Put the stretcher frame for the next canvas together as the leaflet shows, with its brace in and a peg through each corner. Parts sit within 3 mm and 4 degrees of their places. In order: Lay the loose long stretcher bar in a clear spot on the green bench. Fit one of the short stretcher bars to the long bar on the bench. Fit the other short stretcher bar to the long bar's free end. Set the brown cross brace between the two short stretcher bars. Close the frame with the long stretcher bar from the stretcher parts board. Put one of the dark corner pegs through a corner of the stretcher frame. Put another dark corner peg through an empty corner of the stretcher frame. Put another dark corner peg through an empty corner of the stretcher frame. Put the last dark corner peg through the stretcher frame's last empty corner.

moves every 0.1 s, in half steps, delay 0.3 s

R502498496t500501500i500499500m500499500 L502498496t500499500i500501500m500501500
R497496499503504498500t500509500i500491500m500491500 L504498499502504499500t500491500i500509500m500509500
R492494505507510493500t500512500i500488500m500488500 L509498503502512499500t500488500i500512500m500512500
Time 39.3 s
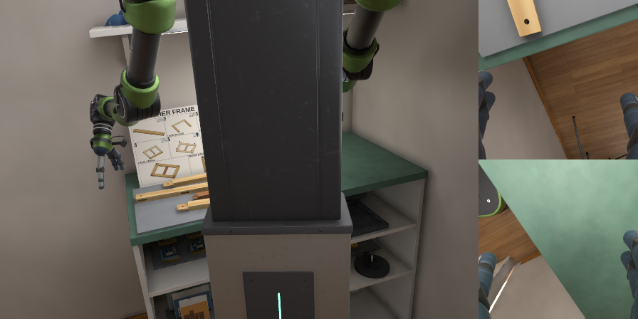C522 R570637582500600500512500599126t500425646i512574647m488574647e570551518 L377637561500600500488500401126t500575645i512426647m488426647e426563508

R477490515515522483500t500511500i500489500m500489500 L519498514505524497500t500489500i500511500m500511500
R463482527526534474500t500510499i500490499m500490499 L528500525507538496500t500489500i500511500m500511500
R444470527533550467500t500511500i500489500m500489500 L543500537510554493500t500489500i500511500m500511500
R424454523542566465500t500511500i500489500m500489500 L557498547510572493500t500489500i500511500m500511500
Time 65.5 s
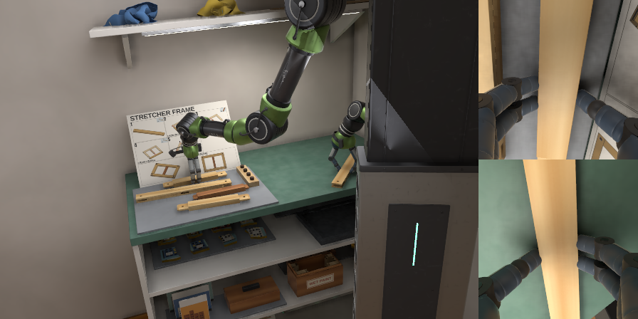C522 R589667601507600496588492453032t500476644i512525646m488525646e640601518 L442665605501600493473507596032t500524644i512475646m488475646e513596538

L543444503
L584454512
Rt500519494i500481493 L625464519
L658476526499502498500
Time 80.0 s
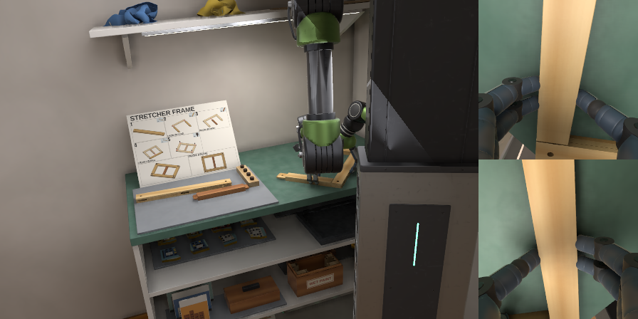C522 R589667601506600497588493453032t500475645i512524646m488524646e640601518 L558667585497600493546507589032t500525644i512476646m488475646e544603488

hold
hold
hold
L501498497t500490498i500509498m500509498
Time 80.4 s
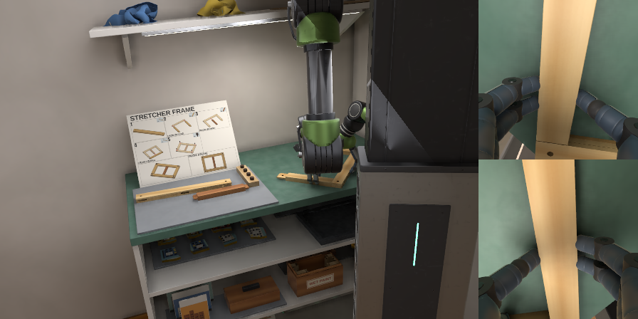C522 R589667601506600497588493453032t500475645i512524646m488524646e640601518 L558667585497600493545508589032t500525644i512476646m488475646e544603488

L501494497t500501500i500501500m500501500
L501476497t500501500i500499500m500499500
L499456498t500502500i500497500m500497500
L489446505500498500500t500503500i500496500m500496500
L470448512500496500500t500506500i500494500m500495500
L434454526500494500500i500495500m500495500
L395460537500490500500t500504500i500496500
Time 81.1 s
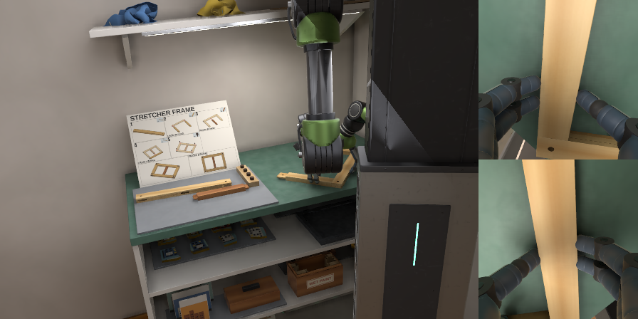C522 R589667601506600497588493453032t500475645i512524646m488524646e640601517 L558665585497600493545507589036t500527645i512474646m488473646e544603487

L360472538500484500500
L342484532500480500500t500502501m500499501
L329494516501474502500
L322496499501470502500
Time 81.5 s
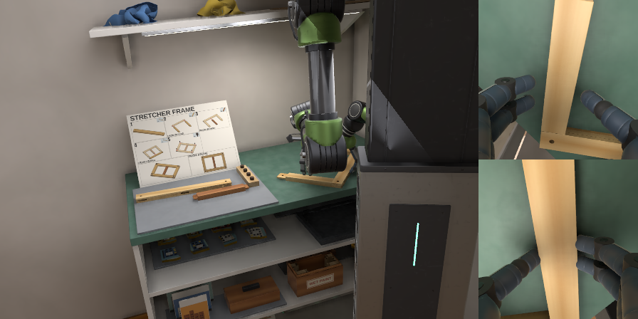C522 R589667601506600497588493453032t500475645i512524646m488524646e640601517 L550657588497600493543507590047t500533645i512468646m488468646e547604490

L321498478499466503500
L325498462499462503500
L327500448499458503500
L330500437499456503500
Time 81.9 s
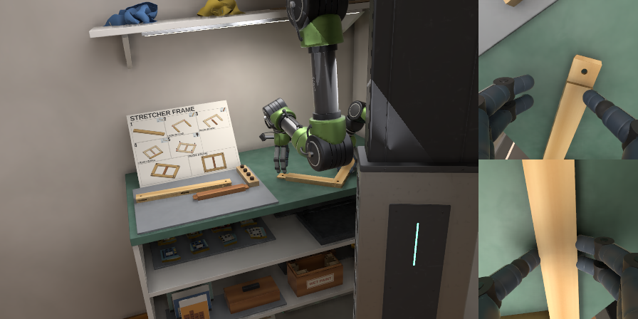C522 R589667601506600497588493453032t500475645i512524646m488524646e640601517 L525655593499600493531507595050t500535646i512467646m488467647e551606499

L332500428499454503500
L335500423499452503500
L341506425498452501500
L350514428498452501500
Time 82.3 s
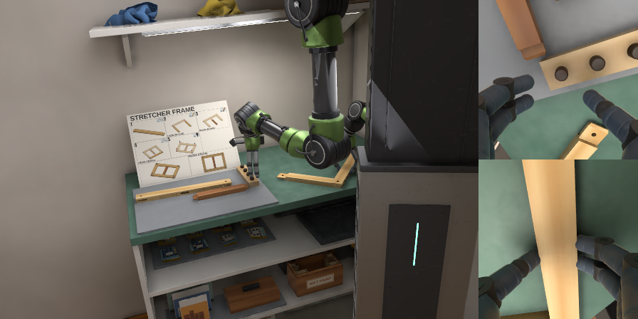C522 R589667601506600497588493453032t500475645i512524646m488524646e640601517 L498655586500600493511506599050t500535646i512467646m488467647e551606506

L378522441498460501500
L409526456499470503500
L446520473499482503500
hold
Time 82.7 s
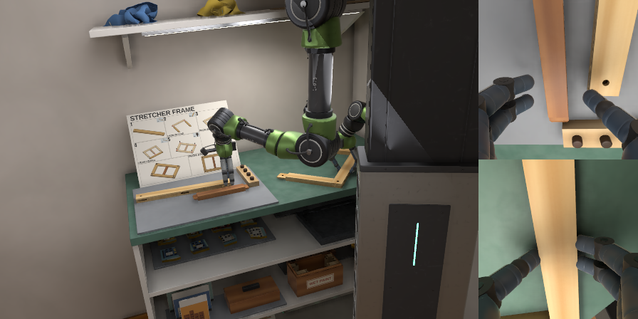C522 R589667601506600497588493453032t500475645i512524646m488524646e640601517 L473656575502600494486507599050t500535646i512467646m488467647e545607513

hold
hold
hold
hold
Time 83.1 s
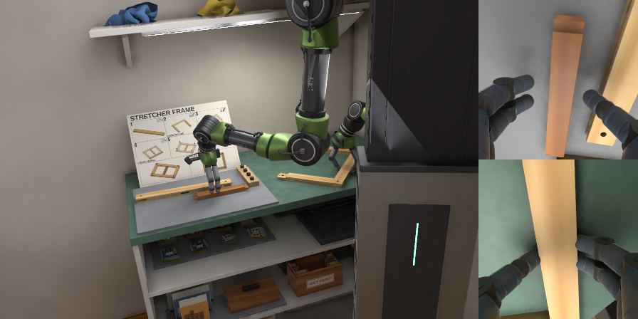C522 R589667601506600497588493453032t500475645i512524646m488524646e640601517 L462660570503600494473507596050t500535646i512467646m488467647e541606515

L503520501
L501538502
L501538502
hold
hold
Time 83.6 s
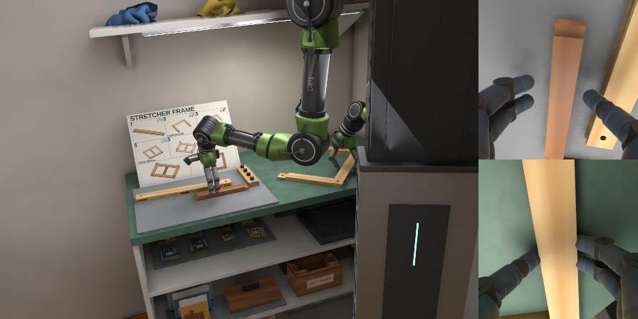C522 R589667601506600497588493453032t500475645i512524646m488524646e640601517 L461660570502600494473507596050t500535646i512467646m488467647e541606515

L502502499
hold
hold
hold
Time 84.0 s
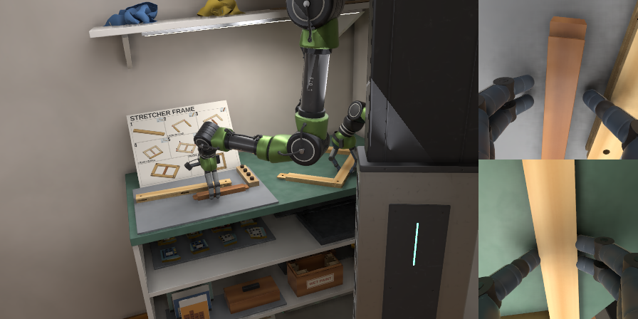C522 R589667601506600497588493453032t500475645i512524646m488524646e640601517 L461665570502600493473507596050t500535646i512467646m488467647e540606515

Lt500496500i500503501m500505500
Lt500488500i500511501m500512500
L502500499498500501500t500488500i500512500m500513500
Lt500487500i500512500m500511500
Lt500494498i500505498m500505498
Lt500486495i500510497m500511496
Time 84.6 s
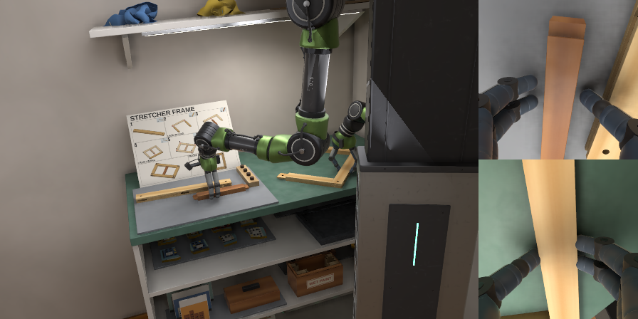C522 R589667601506600497588493453032t500475645i512524646m488524646e640601517 L461665571502600494473507596038t500529646i512473647m488474647e541606515

Lt500479490i500515494m500517493
Lt500479491i500516494m500517494
L502492499t500479491i500517494m500518493
L502472499t500480492
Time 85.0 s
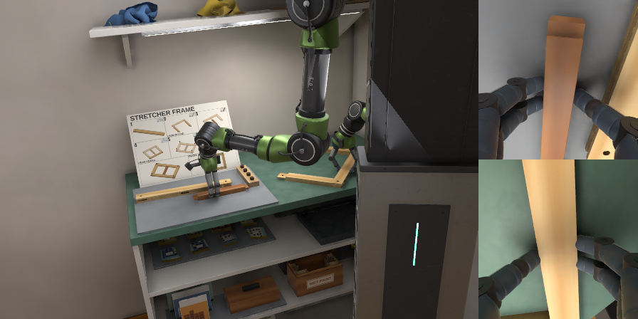C522 R589667601506600497588493453032t500475645i512524646m488524646e640601517 L462665571502600493472507596025t500522645i512479646m488480646e541606515

L504450499
L513440506500504500500m500519493
L531442518500508500500
Rt500520493 L563450542500516500500
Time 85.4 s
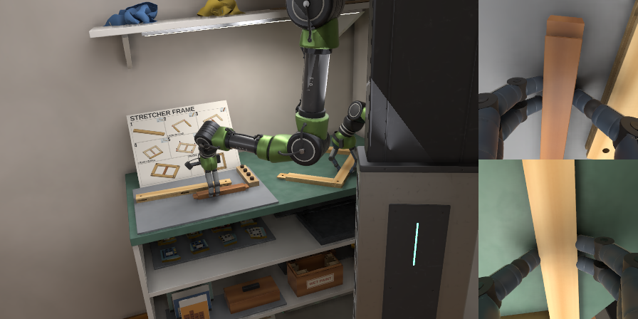C522 R589667601506600497588493453032t500475645i512524646m488524646e640601517 L462664571502600493472507596024t500521644i512479646m488480646e541606515

L595458565500522500500
L622470585501524497500
L638482599501524497500
L645492609501520497500
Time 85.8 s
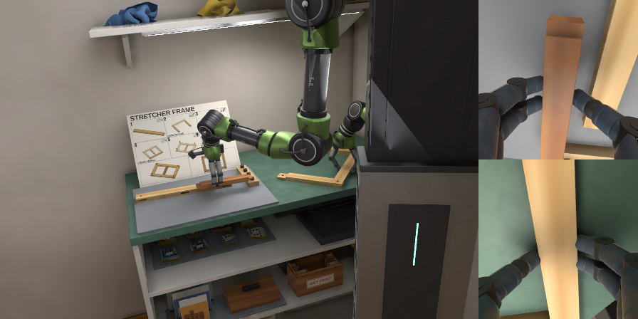C522 R589667601506600497588493453032t500475645i512524646m488524646e640601517 L467655574501600493477507597024t500521644i512479646m488480646e542606514

L647496612502518499500
L648498614502514499500
L648498614502512499500
L648498614502512499500
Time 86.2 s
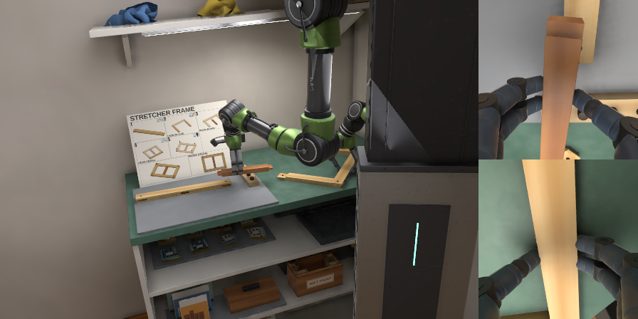C522 R589667601506600497588493453032t500475645i512524646m488524646e640601517 L487652590500600492489508599024t500521644i512479646m488480646e546607513

L650498613502514499500
L653498610502516499500
L657498605502522499500
L662498595502530499500
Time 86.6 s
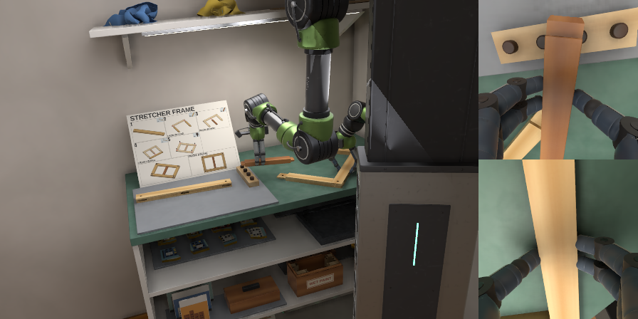C522 R589667601506600497588493453032t500475645i512524646m488524646e640601517 L509652607500600492496508600024t500521644i512479646m488480646e545606515

L665500581501542497500
L661514557501554497500
L649530534501562497500
L619546513502558499500
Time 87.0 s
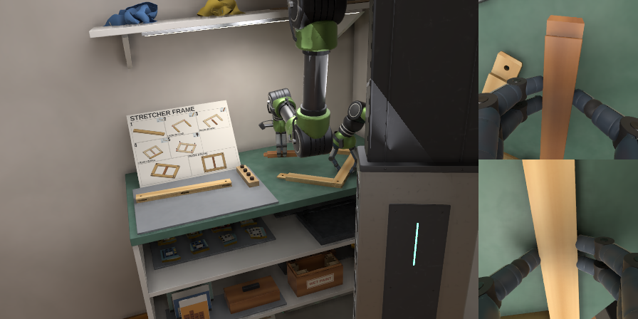C522 R589667601506600497588493453032t500475645i512524646m488524646e640601517 L533653623498600492509508599024t500521644i512479646m488480646e544606524

L582554501502546499500
L547558496501530497500
L521556496
L508544497
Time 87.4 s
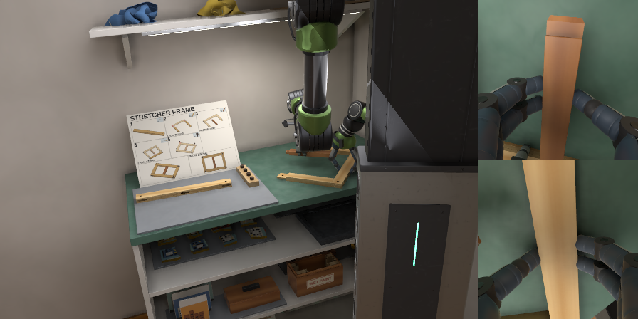C522 R589667601506600497588493453032t500475645i512524646m488524646e640601517 L555657629496600492538508592024t500521644i512479646m488480646e547605530

L503532498502502499500
hold
hold
L501502497
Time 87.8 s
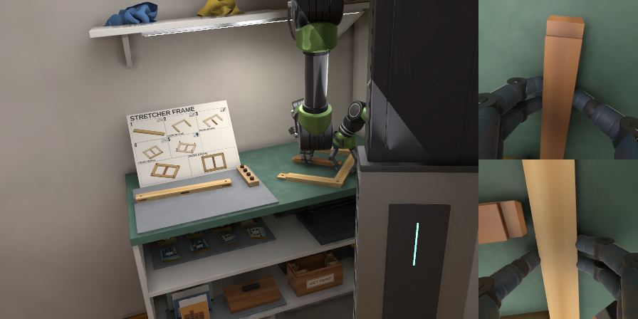C522 R589667601506600497588493453032t500475645i512524646m488524646e640601517 L559666629497600493546508588024t500521644i512479646m488480646e548605531

hold
hold
hold
L506500498
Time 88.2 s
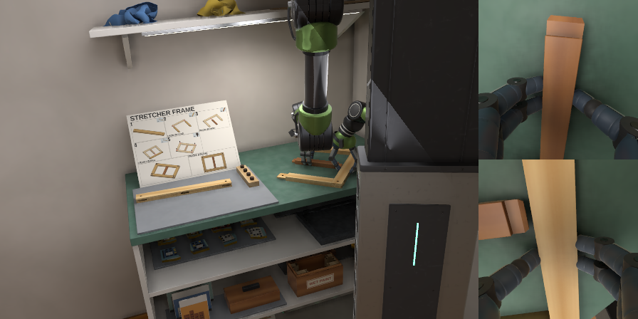C522 R589667601506600497588493453032t500475645i512524646m488524646e640601517 L559667629497600493547507588024t500521644i512479646m488480646e548605531

L509500496
L516500495500502500500t500481493i500518493
L518500491
L520500490
L520498487
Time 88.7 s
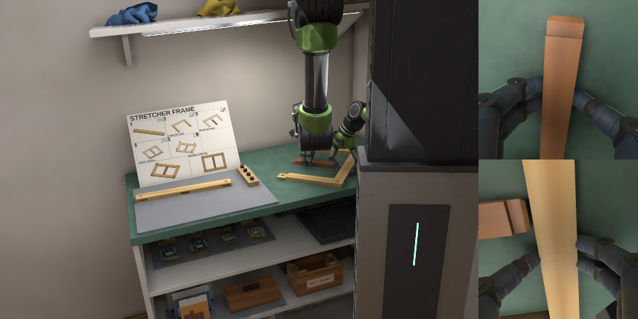C522 R589667601506600497588493453032t500475645i512524646m488524646e640601517 L560667629497600493547507588024t500521644i512480646m488480646e548605531

L518498488
L517500489
hold
hold
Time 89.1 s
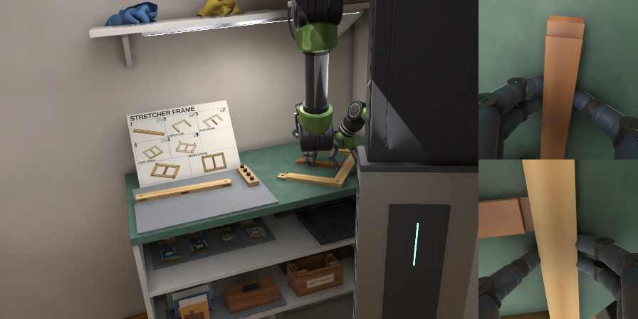C522 R589667601506600497588493453032t500475645i512524646m488524646e640601517 L562667627497600493547507588024t500521644i512480646m488480646e548605530

hold
hold
L503498498t500490497i500509497m500510497
L503492498t500501500i500501500m500501500
L503474498t500501500i500499500m500499500
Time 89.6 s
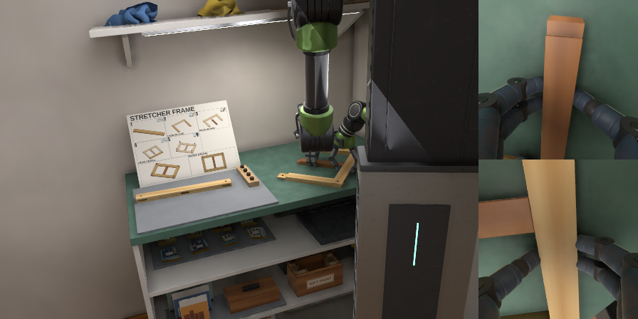C522 R589667601506600497588493453032t500475645i512524646m488524646e640601517 L564667627497600493547507588024t500521644i512480646m488480646e548605529

L499456496t500502500i500497500m500497500
L486444493500508500500t500502500i500496500m500496500
L465446487500518500500t500508500i500491500m500491500
L426452474500536500500t500514500i500485500m500485500
L389460462500556500500
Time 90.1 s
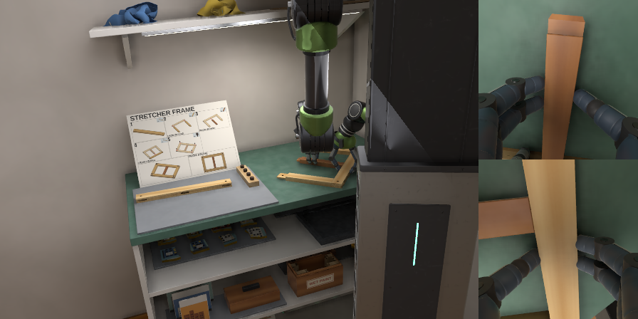C522 R589667601506600497588493453032t500475645i512524646m488524646e640601517 L564664626497600493547507588029t500524645i512478646m488478646e548605529

L358472451500572500500t500508500i500492500
L341482446500584500500
L332490444500588500500
L329496442501590502500
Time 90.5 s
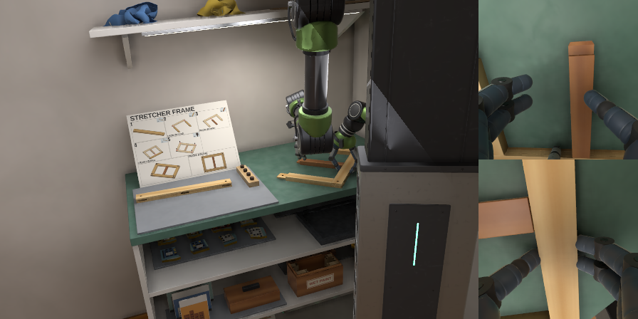C522 R589667601506600497588493453032t500475645i512524646m488524646e640601517 L552657623495600494564508577055t500537645i512464646m488464647e546605526

L326496442506586506500
L326492439512580511500
L328488438522572524500
L330482434532566539500
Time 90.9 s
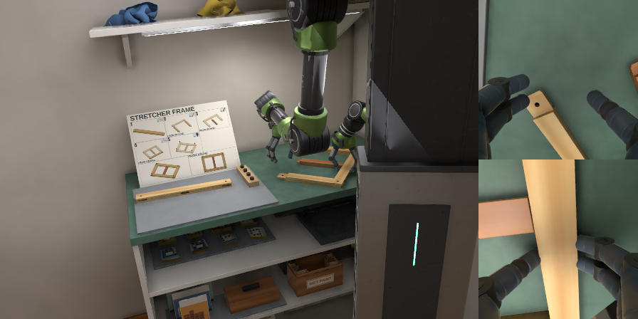C522 R589667601506600497588493453032t500475645i512524646m488525646e640601517 L527655614493600498591508541059t500539645i512463646m488463646e542605526

L330480434534566552500
L332478433529572562500
L330480434513584568500
L330486434496596572500
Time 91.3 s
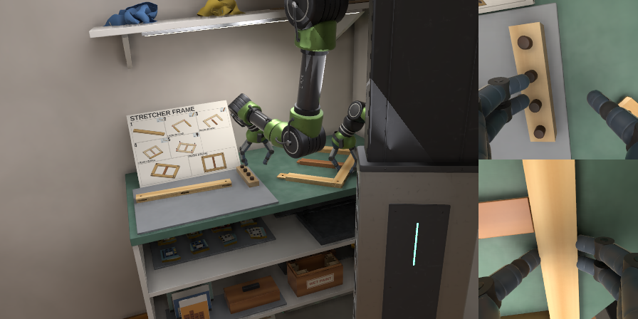C522 R589667601506600497588493453032t500475645i512525646m488525646e640601517 L500654606483597516598517505059t500539645i512463646m488463646e538605525

L329490435479604566500
L326496434461610557500
L326500434447610539500
L326506434437604520500
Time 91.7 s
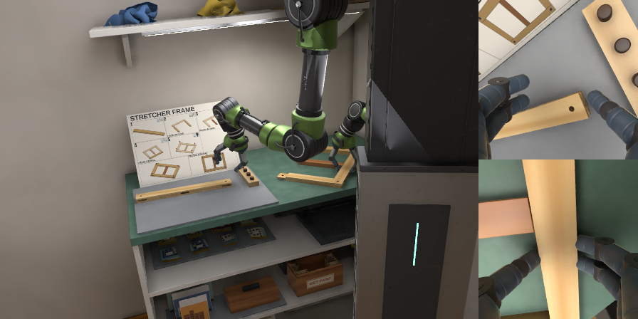C522 R589667601506600497588493453032t500475645i512525646m488525646e640601517 L473651597463585537581549467059t500539645i512463646m488463646e539606520

L336516439435586495500
L352526446436566475500
L378532455444542465500
L410534468453524461500
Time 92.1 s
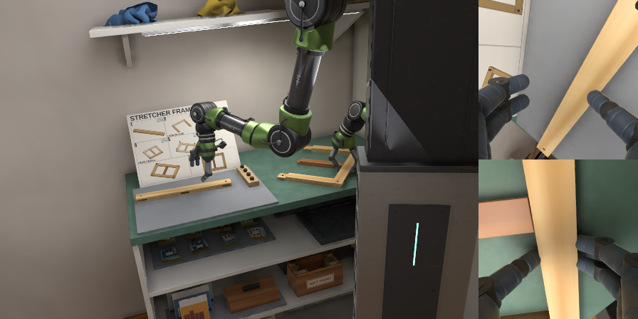C522 R589667601506600497588493453032t500475645i512525646m488525646e640601517 L446652588467587536537547420059t500539645i512463646m488463646e528604527

L440532477464510466500
L469520485478502476500
L489508490487500487500
L498500494
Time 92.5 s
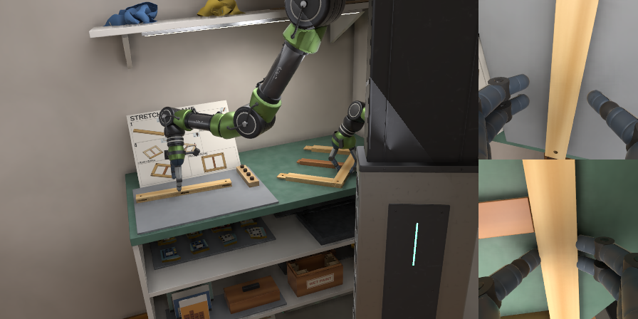C522 R589667601507600497588493453032t500476645i512525646m488525646e640601517 L428658581491598515521516404059t500539645i512462646m488463646e504592540

hold
hold
hold
L500518500t500494500i500506500m500506500
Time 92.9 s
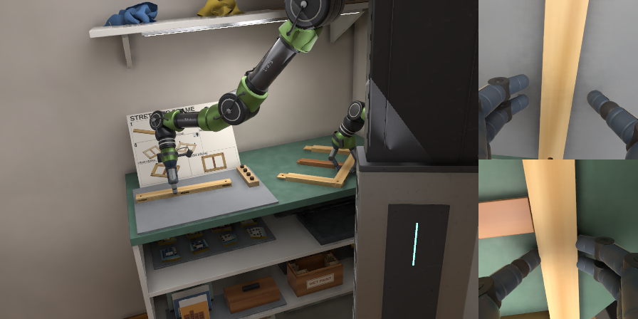C522 R589667601506600497588493453032t500475645i512525646m488525646e640601517 L426660580499600507521507403059t500539645i512463646m488463646e493582546

L498534501t500488500i500512500m500512500
L498534501t500488500i500512500m500512500
L500522500t500489500i500511500m500511500
Lt500495499i500504499m500504499
Lt500488496i500509497m500509497
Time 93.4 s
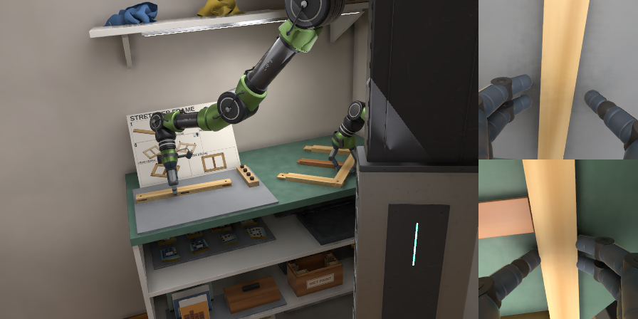C522 R589667601506600497588493453032t500475645i512525646m488525646e640601517 L426662580499600506522507403049t500534645i512467646m488467647e492581547

Lt500480492i500515495m500515495
Lt500479492i500516495m500516495
Lt500479492i500517495m500518495
Li500518495
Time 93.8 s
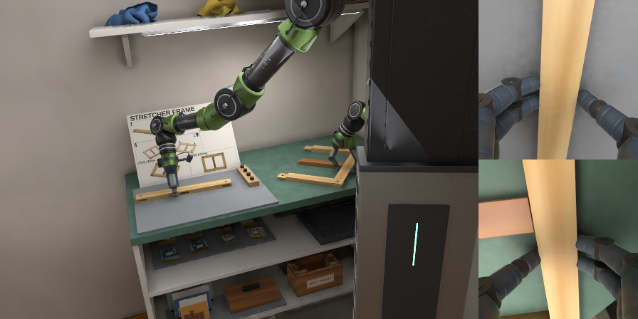C522 R589667601506600497588493453032t500475645i512525646m488525646e640601517 L425665580499600507521507403034t500526645i512475646m488475646e491579548

L502494499t500480493
L503470498
L504444499503500501500
L512430500515496505500
L525432502528492510500
L552440507547482517500
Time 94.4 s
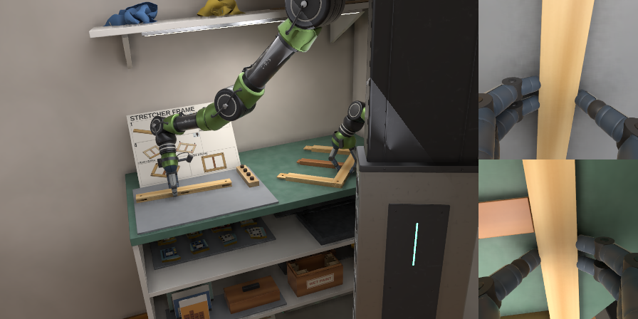C522 R589667601506600497588493453032t500476645i512525646m488525646e640601517 L425664580499600507521507403032t500524644i512475646m488475646e491579548

L577444512559474521500
L608456523559462521500
L636472533553450518500
L657488546540444514500
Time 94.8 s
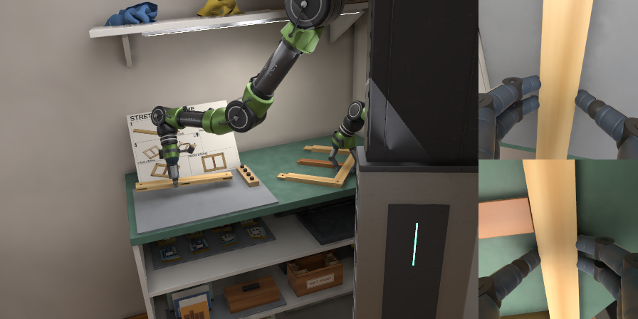C522 R589667601506600497588493453032t500476645i512525646m488525646e640601517 L428654581494598518524519405032t500524644i512475646m488475646e500589541

L666496554528440510500
L670498559516442506500
L667498563509444503500
L666498568504448499500
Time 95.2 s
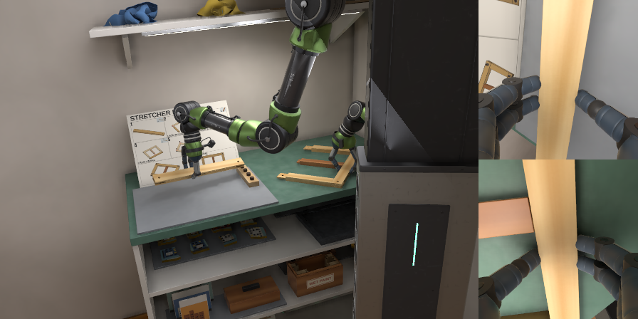C522 R589667601506600497588493453032t500475645i512525646m488525646e640601517 L446649586476588541541548422032t500524644i512475646m488475646e523602528

L664500572502452499500
L661500579499458496500
L657500584498466494500
L653500591496474491500
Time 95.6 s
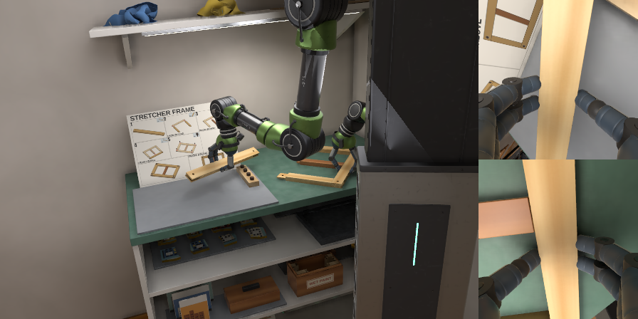C522 R589667601506600497588493453032t500475645i512525646m488525646e640601517 L471649596460584537560554441032t500524644i512475646m488475646e538606521

L650500595495482489500
L647500598494488483500
L647502598491492479500
L638516591485494467500
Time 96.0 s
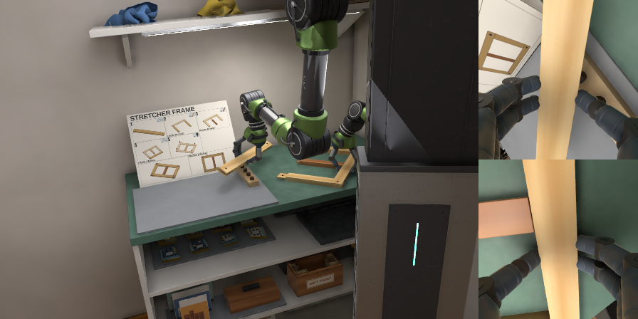C522 R589667601506600497588493453032t500475645i512525646m488525646e640601517 L495649609455585528572553454032t500524644i512475646m488475646e541606523

L628536583478496452500
L603550567471496445500
L577554548471498445500
L547556529477498458500
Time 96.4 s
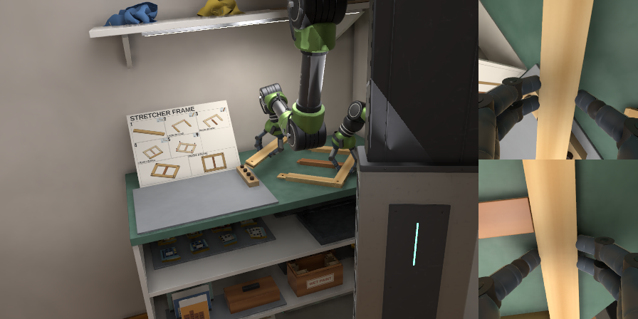C522 R589667601506600497588493453032t500475645i512525646m488525646e640601517 L517650623462590521579543457032t500524644i512475646m488475646e542603535

L526558514
L510552505494500487500
L506540501
L502524499
